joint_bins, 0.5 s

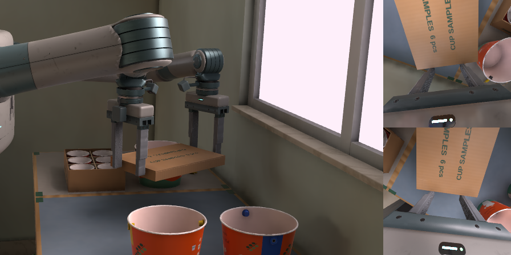R joints 106 20 -102 124 -81 76 59, 440 -29 151, 0 -1 -100, 67 -74 0, 80. L joints 85 31 -76 93 85 -101 103, 650 162 151, 2 0 -100, -67 74 -1, 80. Torso joints 622. Base. Camera 496 -1454 557, 7 98 -21, 100 -6 5

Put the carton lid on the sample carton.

123 97 143 97 135 139 38 160 132 207 130 197 149 129 213 160 122 128 128 128
